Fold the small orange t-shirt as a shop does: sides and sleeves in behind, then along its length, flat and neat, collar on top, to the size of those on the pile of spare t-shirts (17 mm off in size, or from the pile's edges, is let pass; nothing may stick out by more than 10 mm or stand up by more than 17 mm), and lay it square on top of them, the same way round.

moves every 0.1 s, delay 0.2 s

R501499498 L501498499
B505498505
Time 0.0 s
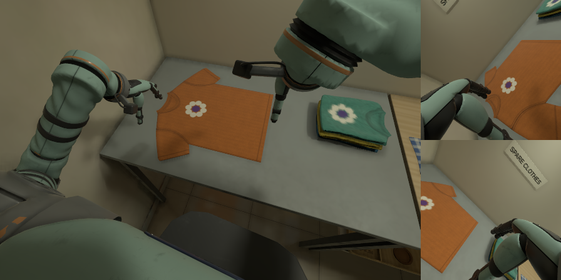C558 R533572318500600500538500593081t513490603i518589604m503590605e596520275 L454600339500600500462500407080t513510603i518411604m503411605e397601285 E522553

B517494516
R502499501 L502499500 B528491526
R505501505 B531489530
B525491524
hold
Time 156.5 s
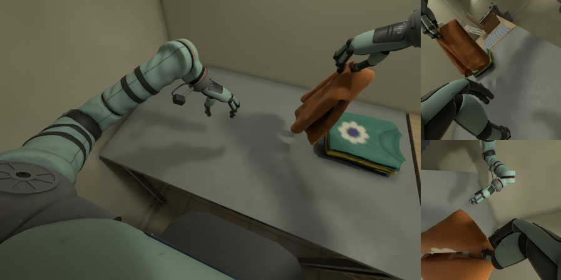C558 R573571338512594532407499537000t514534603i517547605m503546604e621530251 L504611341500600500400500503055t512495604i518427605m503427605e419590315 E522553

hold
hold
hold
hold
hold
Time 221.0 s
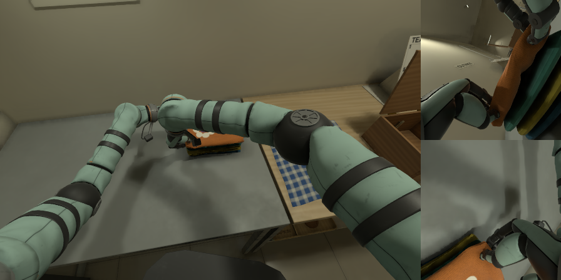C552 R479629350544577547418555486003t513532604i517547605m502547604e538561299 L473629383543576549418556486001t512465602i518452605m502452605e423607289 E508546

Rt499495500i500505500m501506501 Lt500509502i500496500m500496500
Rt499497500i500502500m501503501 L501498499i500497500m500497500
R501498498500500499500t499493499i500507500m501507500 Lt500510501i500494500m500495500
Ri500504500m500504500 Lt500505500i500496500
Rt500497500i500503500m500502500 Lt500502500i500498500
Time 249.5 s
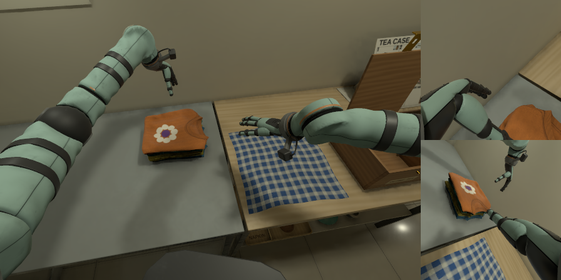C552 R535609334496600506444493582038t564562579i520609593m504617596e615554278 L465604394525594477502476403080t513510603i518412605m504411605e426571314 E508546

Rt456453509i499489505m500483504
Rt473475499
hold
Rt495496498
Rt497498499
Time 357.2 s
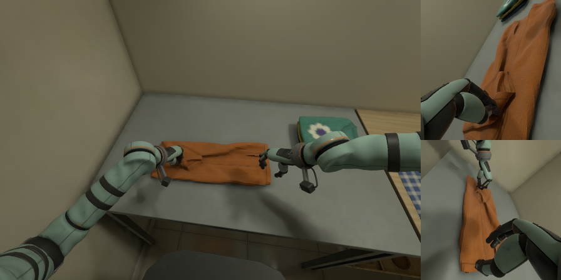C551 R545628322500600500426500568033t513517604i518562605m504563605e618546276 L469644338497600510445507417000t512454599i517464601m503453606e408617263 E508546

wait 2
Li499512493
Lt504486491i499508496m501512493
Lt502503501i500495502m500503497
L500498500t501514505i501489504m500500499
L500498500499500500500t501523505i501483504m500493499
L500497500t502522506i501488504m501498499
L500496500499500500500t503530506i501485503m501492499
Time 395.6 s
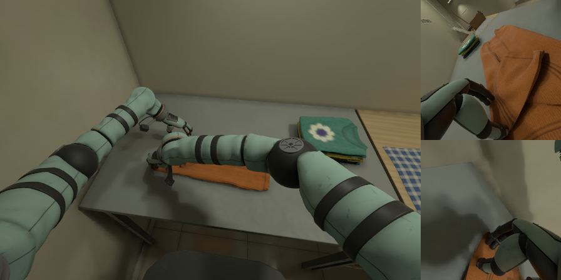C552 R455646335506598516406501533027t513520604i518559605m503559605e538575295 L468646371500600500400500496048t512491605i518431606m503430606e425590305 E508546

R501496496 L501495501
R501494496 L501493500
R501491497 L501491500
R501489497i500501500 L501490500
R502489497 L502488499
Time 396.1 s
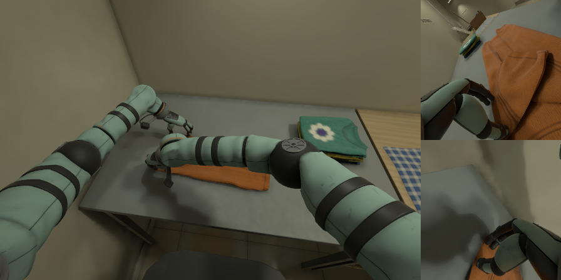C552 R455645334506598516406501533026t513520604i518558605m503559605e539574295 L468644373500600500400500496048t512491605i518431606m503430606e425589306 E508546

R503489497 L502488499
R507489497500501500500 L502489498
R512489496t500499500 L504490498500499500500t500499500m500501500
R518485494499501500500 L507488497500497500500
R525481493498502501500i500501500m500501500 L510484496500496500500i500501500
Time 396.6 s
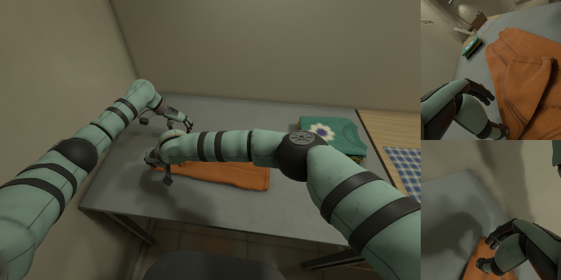C552 R457640333506598516406500534027t513520604i518559605m503559605e544571298 L469639373500600500400500496048t512491605i518431606m503430606e424587306 E508546

R532480491498503501500t500499500 L512481495500495500500
R537480490498503500500t500499500i500501500 L514481495500494500500t500499500i500502500m500501500
R539485489498503500500i500501500 L516484495500494500500t500495499m500502499
R539492490498503500500t500499500m500501500e538491499 L517487495500495500500t500498500
R540497490498503500500e538493497 L517491495500496500500t500494499i500504499m500503499
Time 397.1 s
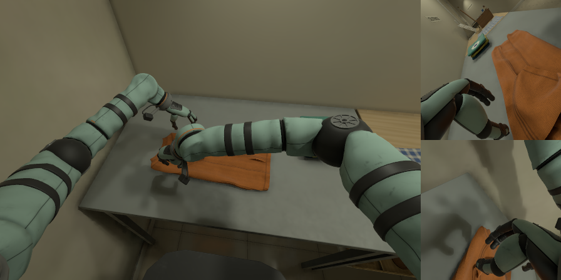C552 R473630329506599514408500538029t512518604i518560605m503560605e564565301 L475631371500600500401500486046t513490605i518432606m503432606e420586305 E508546

R541499490i500501500 L517494494t500501500i500501499m500500501
R542499491498501500500 L519495494500498499500t500501500i500501500m500500501
R542498492499501500500t500499500 L520495494t500501500m500501500
R542499491499502500500 L520496493500499500500
R543499491m500501500 L521496492500499500500m500501500
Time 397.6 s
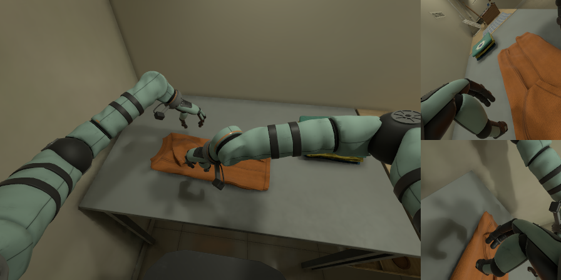C552 R495629324505599512409500542031t512518604i518561605m503561605e585562297 L485628369500600500402500480041t513487604i518434605m503433606e423587306 E508546

R544500492498501500500 L522496492501498500500i500501500
R543500493498502500500i500501500 L522496493
R542499493 L522497492500499500500t500495500i500503500m500502500
R540499494499501500500 L521498493500498500500t500500501i500501500m500501500
R534499495499501500500 L518498494t500496500i500503500m500502500
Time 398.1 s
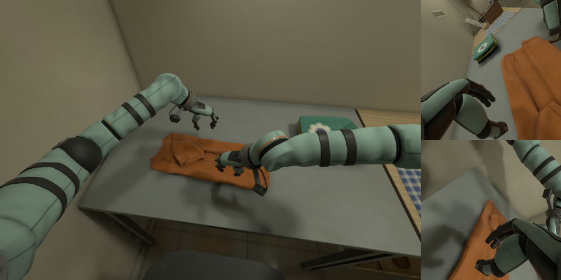C552 R518629321505599510411500545032t512517604i518562605m503562605e605559287 L496627366500600500402500478039t513487604i518435605m503434606e427587307 E508546

R527499495t500499500 L514498494t500501500i500500499m500501500
R519499496 L509498496500499500500i500499500
R512499498500501499500 L506498497i500499500
R505499499 L503498498
R501499499
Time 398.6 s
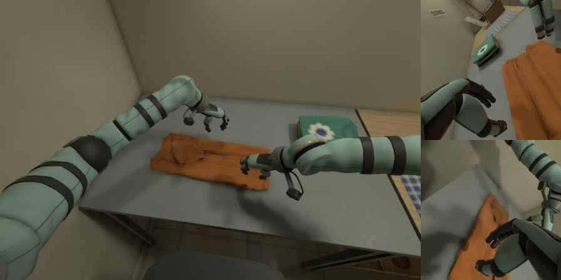C552 R533629319505599509411500546033t512517604i518562605m503562605e614555279 L504626363499600500403499475036t513485604i518436605m503436605e431587308 E508546

hold
hold
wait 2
R498499499
hold
hold
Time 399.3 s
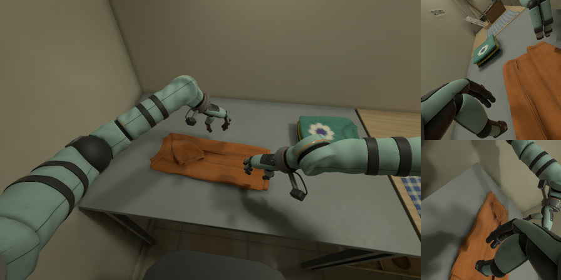C552 R534629319505599509411501546033t512516604i518562605m503562605e614555279 L505626363499600500403499475037t513485604i518436605m503436605e431587308 E508546

hold
R500499499500499500500 L504499497500501500500
R502499499 L508499496
R504499499501498501500 L513498496501502500500
R506500499502496501500 L518498495502503500500t500499500
R507501499502496500500 L522499493502504500500i500501500
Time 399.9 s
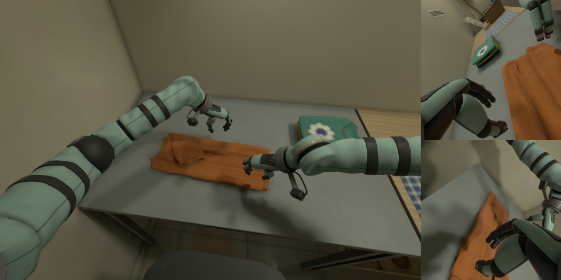C552 R535629319505599510411500545033t512516604i518562605m503562605e615555279 L507627363499600500403499477037t513485604i518436605m503436605e434587308 E508546

R507501499503496500500 L524499492502505500500m500501500
R507502499503495500500 L525500492502505500500
R507503499502494500500 L525500492502504501500
R506503499502495501500 L524500492502504501500
R505504499503495501500 L522500493502505500500m500501500
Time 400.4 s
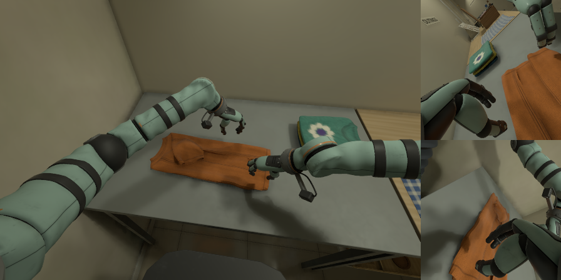C552 R538631319503599514407498537033t512516604i518562605m503562605e617553276 L520627359499600504401500485035t513485604i518437605m503437605e443587309 E508546

R504504499503495500500e498496502 L522500493503505500500t500499500i500501500
R503504499502495500500 L521501492503504500500t500500501
R502504499502495500500 L521502492502504500500t500499500
R501505499502495500500 L521502493502505500500
R500506499502497500500 L520502493502505500500
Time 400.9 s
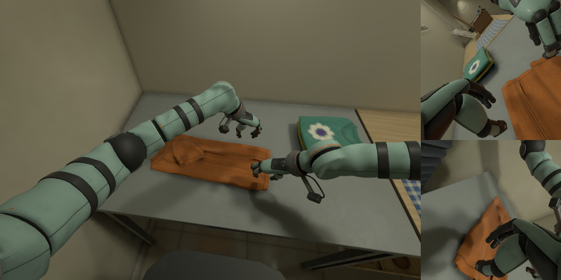C552 R541634320500598519404495527033t512516604i518562605m503562605e617552276 L533629356498600508400499493034t513485605i518437605m503438605e454586309 E508546

R499506499 L520503492502504500500
R499507499500499500500 L521506492502505501500
R499508499 L521510492503506501500
R499509499 L518513492503506500500
R498510499 L513516494502506500500
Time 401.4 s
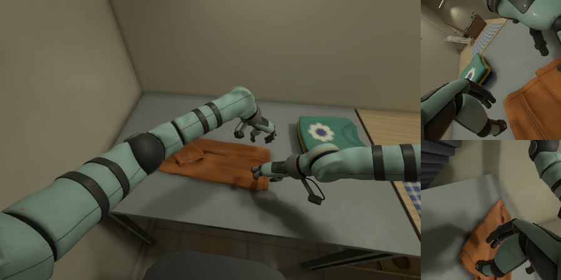C552 R542638320499598521403494523033t512516604i518562605m503562605e616554277 L545632353498599511400497503033t513484604i518438605m503438605e467584306 E508546

R498510499 L507517496e518495494
R499510499500499500500 L501517497501501500500e511496497
R499508499 L498516498e509497497
R498506499 L498513499e511497496
R499505499 L499509499e510497497
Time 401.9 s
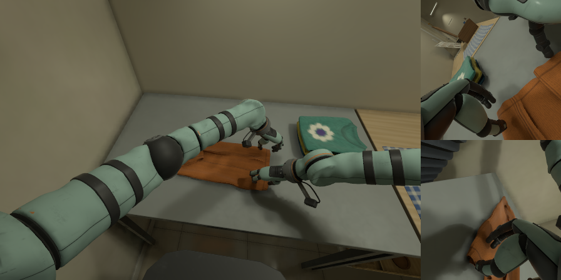C552 R542645320499598521403494522033t512516604i518562605m503562605e614558279 L550642351498599514401497510033t513484604i518438605m503438605e474583303 E508546

R500503499 L499505498e508497498
L498501498e505498498
Ri500499500 L498499498e503499499
hold
hold
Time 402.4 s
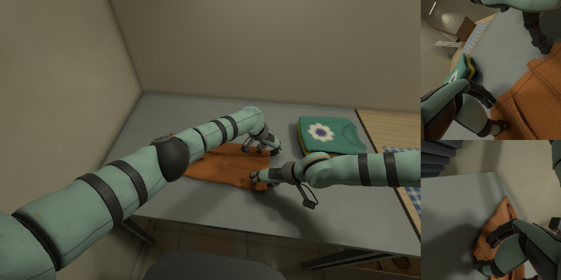C551 R542647320499598521403494522033t512516604i518563605m503562605e614559279 L550647351498599514401497510033t513484604i518438605m503438605e477582302 E508546

hold
hold
L498497498
L497497498t500499500
Ri500499500
hold
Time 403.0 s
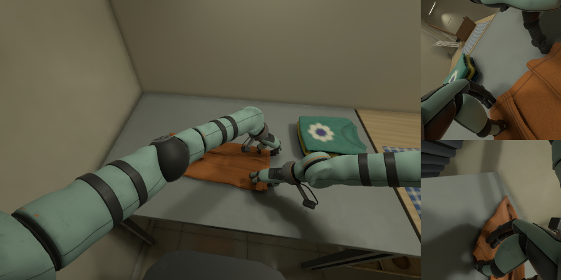C552 R542647320499598521403494522033t512516604i518562605m503562605e614559279 L550647351498599514401497510033t513484604i518438605m503438605e476582303 E508546

hold
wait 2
R498500499 L498500498
R498501499 L498502498
R499501499 L498502498t500501500
R499501499 L498502499
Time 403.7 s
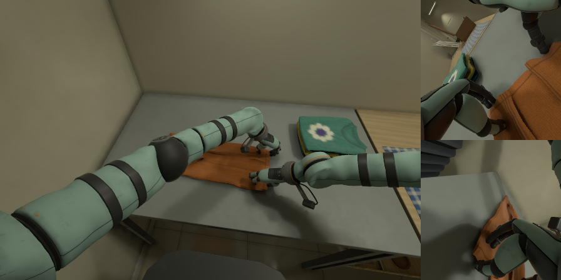C552 R542647320499598521403494522033t512516604i518561605m503562605e614560279 L550647351498599514401497510032t512483604i518438605m503438605e477582302 E508546

R499502499 L498502499
hold
Rt501500500
L498501499
Lt501500501
hold
Lt502500501
Ri501501500
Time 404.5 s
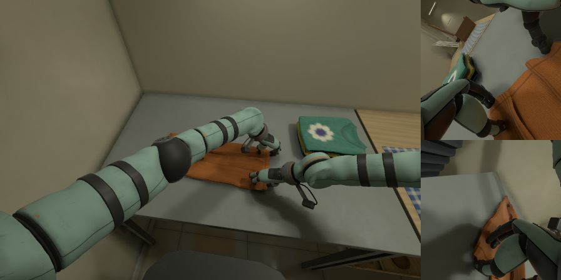C551 R542647321498598521403494522033t513516604i517561605m503562605e614560279 L551647352498599514401497510033t512483605i518438605m503438605e478582302 E508546

Lt502500500
hold
Rt500502500i500498500m500498500 Lt501498500i500502500m500502500
Rt501511498i500494499m500496499 Lt501492498i500504499m500503499
Rt502524494i500486497m500492498 Lt501484496i500509498m500505498
Rt503531489i499480494m501489497 L498500498t502478494i500512497m500506498
Ri499482494m501491497 L498500498t503480494i500512497m500506498
Rt501512495i500489497m500494499 Lt503480492i499513496m500508498
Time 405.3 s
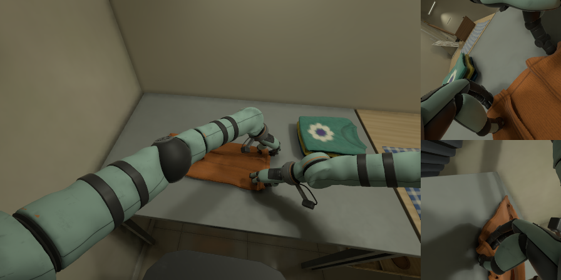C551 R542648320499598521403494522007t514534601i517552603m503555603e614560279 L550648351498599514401497510014t513471602i518446604m504443604e478582302 E508546

Rt501505499i500493499m500497500 L498499499t501490496i499508498m500505499
Rt500501501i500495500m500498501 L498500499t501496499i500504499m500503500
Rt500499501i500496500 Lt500500501i500502500m500501501
Rt500498501i500497500 Lt500502502i500501501m500500501
Rm500499500 Lt500503502i500500501
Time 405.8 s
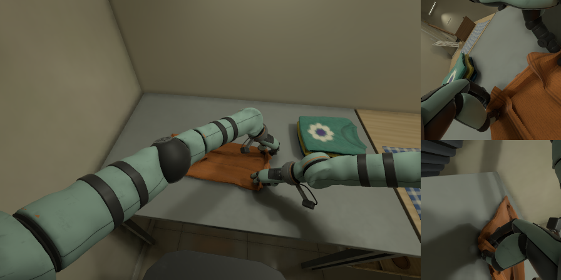C551 R542647320499598521403494522006t513533602i517551604m504552604e614560279 L550648352499599514401497510004t513465601i517449603m503447604e478582302 E508546

R499502499t500497501i501499500m500500501 L498501499t500504502i500499501m500500501
Rt500494502i501502501m500503501 L498501499t500508502i500497501m500498501
Rt500492502i501505501m500504501 Lt500510503i500495501m500498501
R500501499t500493501 Lt500511502m500498500
Rt500495500i500506501 Lt500511502i501495501
Rt500498500 L497501499t500511502i501496501
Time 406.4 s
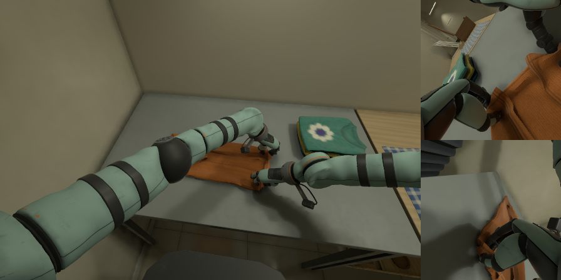C551 R542647321499598521403494522015t513526604i517552604m504554605e614560279 L551648352499599514401497510011t513470603i517447605m503445605e478582302 E508546

Ri500505501 L497500498t501510502i501496501
Rt500502500i501502501m500499500 Lt501504501i500500501m500502500
Rt501509498i500498500m500497499 Lt502492498i500505498
Rt501517495i500492498m500494498 Lt503480494i499512496m500506498
Rt502522492i500488496m500492497 Lt504473490i499517494m500508497
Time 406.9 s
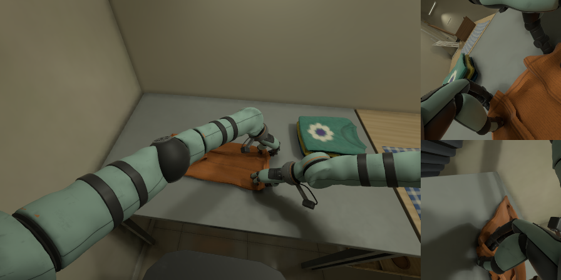C551 R542647320499598521403494522018t513523604i517553604m504555605e614560279 L550647351498599514401497510020t512478604i518444606m503445605e477582303 E508546

Rt502520491i500487495m500492497 Lt504476489i499515494m500508496
Rt503522489i499484494m500492497 Lt504475487i499516493m501508497
Rt503521490i499485494 L499500499t504477488
Rt503519491i499486495 Lt504479490i500514494
Rt502516493i500488496m500495498 Lt504482492i502512495m500506498
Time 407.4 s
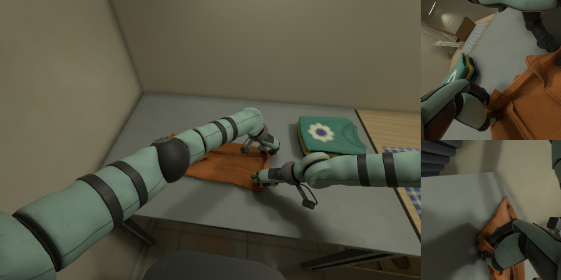C551 R542647320499598521403494522004t513533602i517550604m504549604e614560279 L550648351498599514401497510002t512466602i515452603m504450603e478582302 E508546

Rt502511496i500491498m500496499 L498501499t503487495i503510497m500505499
Rt501507498i501494499m500497500 Lt502491497i503507498m500503499
Rt501505499i501496499m500498500 Lt502495499i502505499m500502500
Ri500496499m500497500
R499501499t501507498i500495498 Lt502488496i499509497m500505498
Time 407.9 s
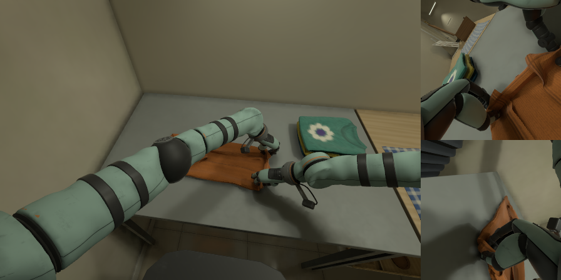C551 R542647321499598521403494522005t513531603i518549605m503549605e614560279 L550648352499599514401497510003t513466602i518452604m504449604e478582302 E508546

Rt501511497i500493498m501496499 Lt502483493i499512495m500507497
Rt502521491i499487495m501493497 Lt504473485i499519491m500511495
Rt504531483i499480490m501489494 Lt505471483i499521490m500512495
R500500498t505532481i499478489m500488494
Rt505532481 Lt505471482i499521489
R499501499i499478489 L498501498t505470482i498522489m501512494
Rt505533481i499477489m502488494
Rt505533480i499477488 Lm501512494
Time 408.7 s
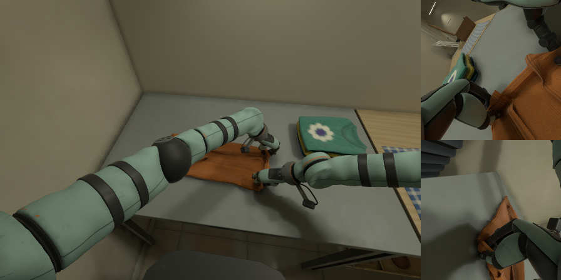C551 R542647320499598521403494522003t513533603i517548605m502548605e614560279 L550648352499599514401497510001t513466602i518452604m503451605e478582302 E508546

R499500499m501487494 Lt505469481
Ri499477488 Li498522488m500513494
hold
Rt505534480i499476488
Rm504488494 Li498523488
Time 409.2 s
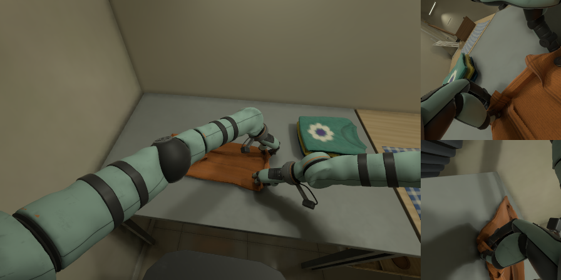C551 R542647320499598521403494522002t513533604i517548605m500547605e614560279 L550648352499599514401497510001t513466603i518453605m503451605e478582302 E508546

hold
R499500499t505535479i499476487m503487493 L498500499
R499498499t505535479 L498498499
R499495499 L497495499t505468481
R499491499500500499500 L497490499500500499500
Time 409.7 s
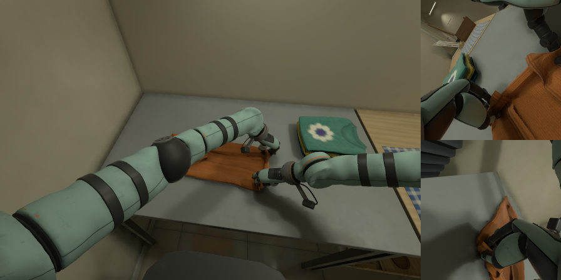C551 R542647320499598521403494522002t513532604i517548605m502547605e614559279 L550647352498599514401497510001t513466603i518453605m501452605e478582302 E508546

R499488498 L498486499t504472485i498520490m503510495e490496508
R499485497 L497484499500500499500t503478490i499516493m503508497e491493508
R499485498 L497484499500500499500t501485495i499511496m502505498
R499487498 L498485499m500506497
R499491498 L498489500500500499500t500484494m500507497
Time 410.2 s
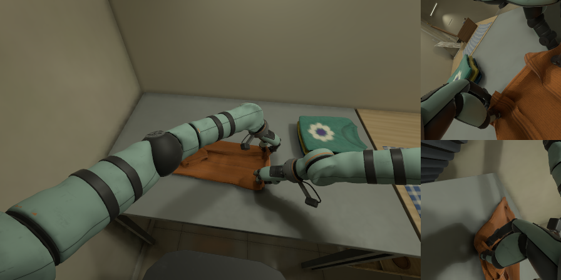C552 R542641320500598521403495522002t513532604i518548605m500546605e615555278 L550642352499599514401498510001t515467604i522453605m504451605e472580306 E508546

R499493499 L498492499i497512495
R499495498 L498494499t501484493
L498497499500500499500
L499498499
hold
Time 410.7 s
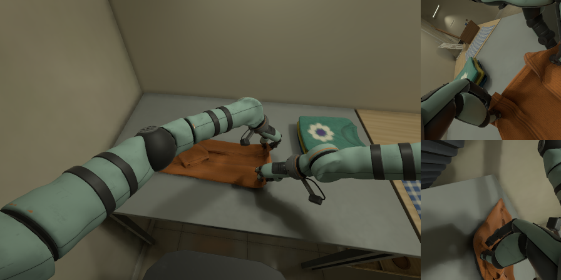C552 R542638319500598521403495522002t513532604i518548605m500546605e616552278 L550638352501599514400499510002t513466604i518453605m504452605e469580307 E508546

hold
R498498499 L498497498
R496494500 L496493499
R493488500501500499500 L494488500
R489482500 L491481500
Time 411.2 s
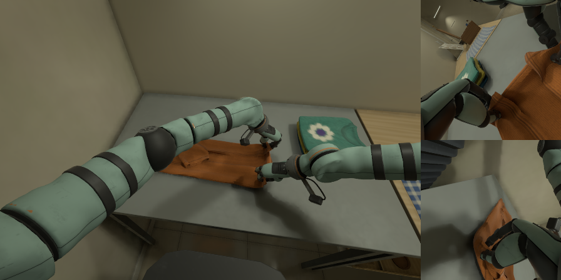C552 R542637320500598521403495522002t513532604i518548605m500546605e615551278 L549638352501599514400500510002t513467604i518453605m504452605e468580308 E508546

R486477501 L488476501
R483474502 L485473503499500500500t502482492i499513494m500508496
R481474503 L482473504t502478490i499516493m500509496
R479474504 L480474504t503475487i499518491m500510495
R478475504500501501500 L480476504499500500500t503472484i498520490m501511494
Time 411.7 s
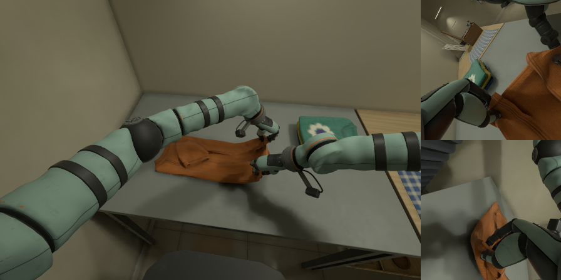C552 R535627321500598522403495522002t513532604i518548605m500546605e613546280 L544626354501599514400500510001t513467604i518453605m503452605e459576312 E508546

R478477503 L480478504498499500500t504469482i497522489m501512494
R478479503 L479479504498499500500t505466479i498524487m502513493
R478482504 L478482504
R477485504501501500500 L478485504498500500500i498524487m501514493
R476487504 L477488505
